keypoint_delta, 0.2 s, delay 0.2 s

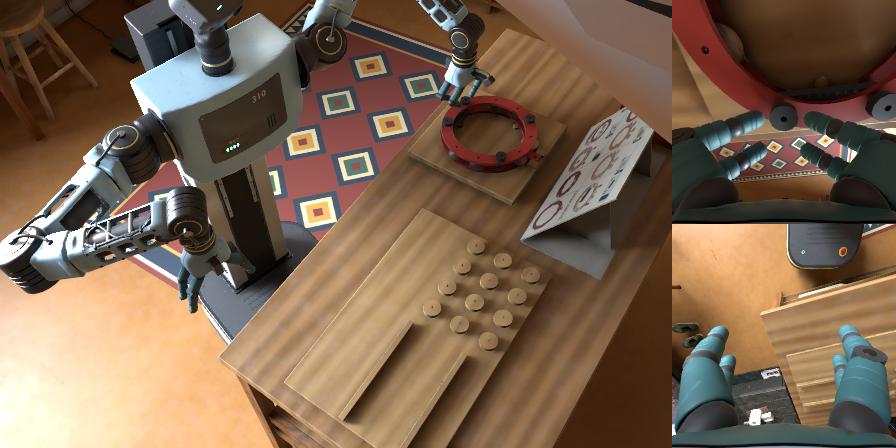R -305 1034 620, 0 100 0, 78 0 62, 112, tips 19 -66 131, 19 66 131, -19 66 131, -19 -66 131. L 240 1191 1239, 1 100 1, -69 1 -72, 34, tips 19 25 109, 19 -25 110, -19 -25 110, -19 24 109. Base. Camera 1248, -6 81 58, 100 7 0

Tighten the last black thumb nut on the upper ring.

R500500500500500500500500500t500500500r500500500 L498502479557500487437500517t500500500i500500500m500500500r500500500 B500500500
